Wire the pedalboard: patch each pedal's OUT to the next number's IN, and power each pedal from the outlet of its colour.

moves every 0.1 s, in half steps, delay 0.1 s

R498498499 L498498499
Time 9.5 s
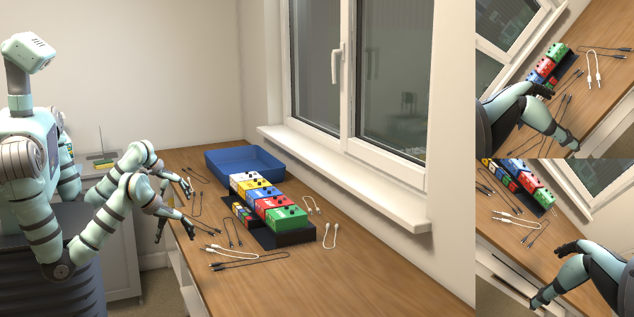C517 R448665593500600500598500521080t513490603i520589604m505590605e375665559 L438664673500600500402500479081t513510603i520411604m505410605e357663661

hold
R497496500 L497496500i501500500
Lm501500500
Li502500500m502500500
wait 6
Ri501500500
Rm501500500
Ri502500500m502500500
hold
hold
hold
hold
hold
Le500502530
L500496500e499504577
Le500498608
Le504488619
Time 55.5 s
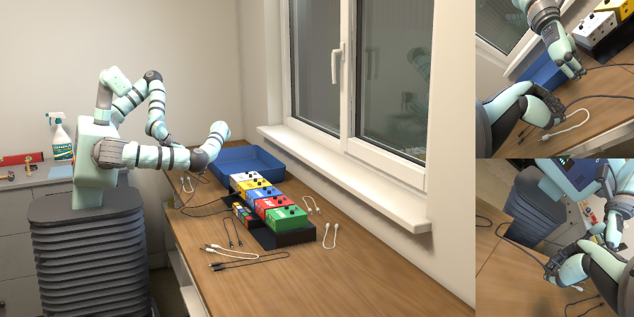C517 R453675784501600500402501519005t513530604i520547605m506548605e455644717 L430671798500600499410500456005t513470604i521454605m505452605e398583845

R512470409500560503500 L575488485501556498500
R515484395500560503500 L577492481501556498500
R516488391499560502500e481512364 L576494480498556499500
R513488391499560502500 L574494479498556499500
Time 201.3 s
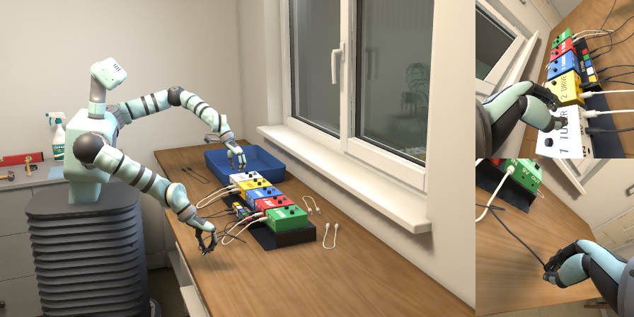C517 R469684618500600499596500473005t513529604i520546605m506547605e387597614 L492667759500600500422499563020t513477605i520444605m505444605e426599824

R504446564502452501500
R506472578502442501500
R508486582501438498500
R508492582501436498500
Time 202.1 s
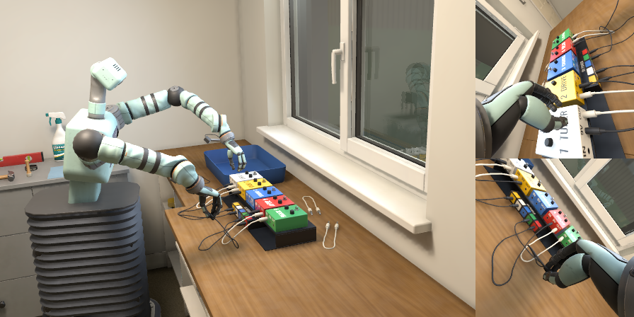C517 R472670648500600499586500551005t514529604i520546605m506547605e388598615 L492667758500600500422499563020t513477605i520444605m505444605e426599824

R508492582501438498500e555556504
R506492583501438498500e560556511
R505492582500438500500
R506490580500438500500
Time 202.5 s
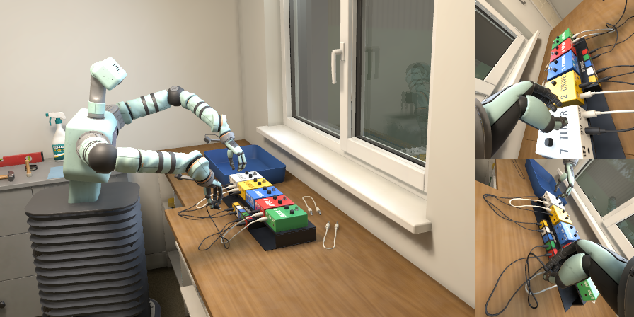C517 R474669666500600500553500585005t514529604i520546605m506547605e399609615 L492667758500600500422499563020t513477605i520444605m505444605e426599824

R506490580502440501500
R505490579502440501500
R504492576500442500500
R504492566500450500500
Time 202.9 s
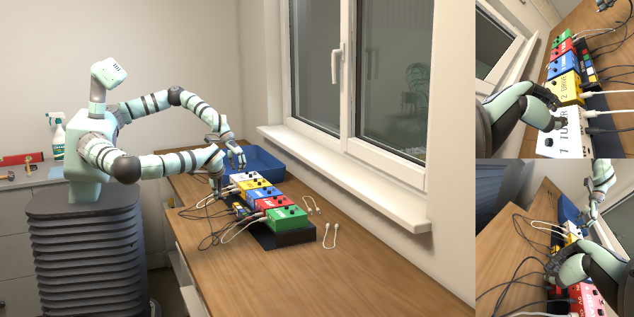C517 R476667686499600500503500600005t514529604i520546605m506547605e418622625 L492667758500600501422499563020t513477605i520444605m505444605e426599824

R502492550500462500500
R500494530498478499500
R497496513501492498500
hold
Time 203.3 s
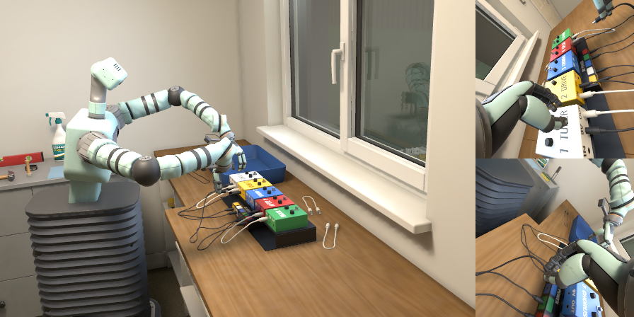C517 R477667695500600500478500598005t514529604i520546605m506547605e425625631 L492667759500600500422499563020t513477605i520444605m505444605e426599824

R497496500500500500500
hold
hold
hold
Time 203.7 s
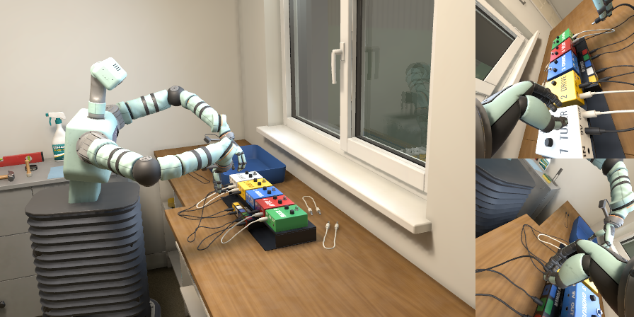C517 R477667695499600500478499598005t514529604i520546605m506547605e425625632 L492667758500600500422499563020t513477605i520444605m505444605e426599824

hold
hold
hold
hold
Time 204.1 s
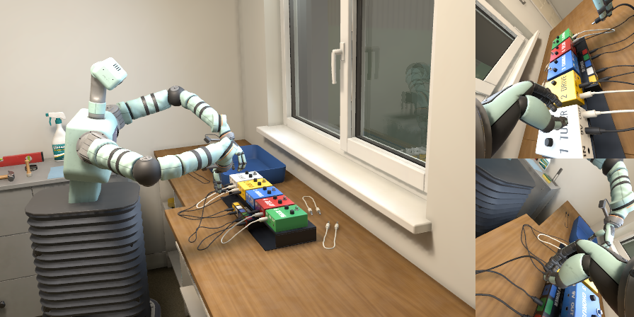C517 R477667695499600500478500598005t514529604i520546605m506547605e425625632 L492667759500600500422499563020t513477605i520444605m505444605e426599824

B500499500
B500493503
B500482507
B500469512
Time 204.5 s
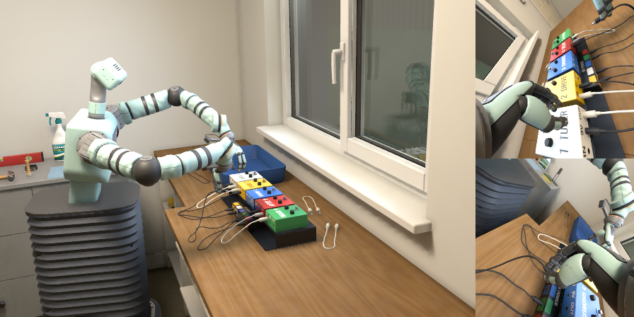C517 R477666695500600500478500597005t514529604i520546605m506547605e425625631 L492667759500600500422500563020t513477605i520444605m505444605e426599823

B499458516
B499450519
B500443521
B500439523
